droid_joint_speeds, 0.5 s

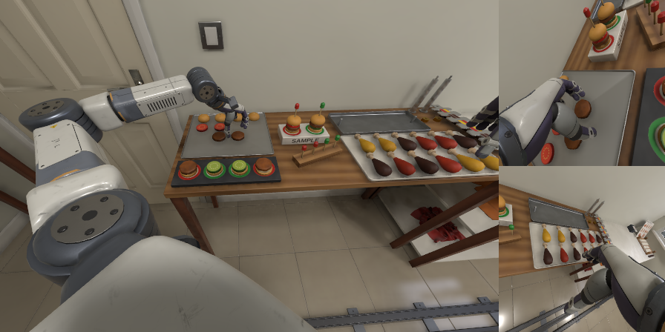R joints 98 34 -66 93 -114 97 -128, 613 -147 264, 0 0 -100, 100 0 0, 96, tips 15 -12 123, 21 106 124, 4 106 125, -13 107 122, -28 104 102. L joints 80 85 -76 109 76 -59 23, 523 430 84, 0 0 -100, -100 6 0, 69, tips 16 -5 125, 24 -88 125, 6 -89 125, -10 -41 65, -21 -40 59. Torso joints 621. Base. Head 38 47. Camera 113 49 473, 54 42 -73, 61 -79 0

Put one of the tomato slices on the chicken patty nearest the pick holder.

[0.00, 0.00, 0.00, 0.01, 0.00, 0.00, 0.00, 0.00, 0.000, 0.000, 0.000, 0.000, 0.000, 0.000, 0.000, 0.000, 0.000, 0.000, 0.000, 0.000, 0.000, 0.000, 0.000, 0.01, -0.09, -0.14, -0.77, 0.43, 0.21, -0.80, 0.28, 0.000, 0.000, 0.000, 0.000, 0.000, 0.000, 0.000, 0.000, 0.000, 0.000, 0.000, 0.000, 0.000, 0.000, 0.000, 0.002, 0.000, 0.000, 0.000, 0.00, 0.00]
